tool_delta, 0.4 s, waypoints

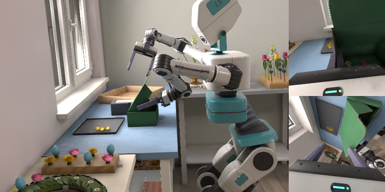R -50 257 1940, -34 73 -59, 93 37 -8, 97. L -54 439 1832, -94 32 6, 6 -2 100, 2. Base. Camera 543, -1 20 98, 100 7 0

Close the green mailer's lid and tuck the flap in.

R513530516484500513500 L499500501500500500498 B500500500
